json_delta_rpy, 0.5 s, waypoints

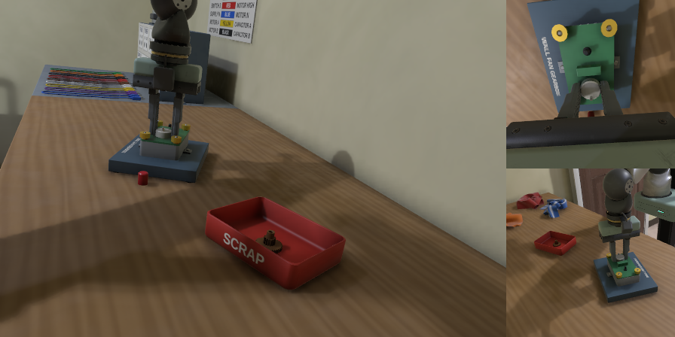R 605 320 71, 0 0 -100, 91 -41 0, 28. Camera 449 -385 256, 42 85 -32, 91 -40 14

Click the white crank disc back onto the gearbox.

{"arm": {"position": {"x": -0.1, "y": -0.1, "z": 0.0}, "rotation": {"roll": 0.1, "pitch": -0.3, "yaw": 0.0}, "grip": 0.39}}
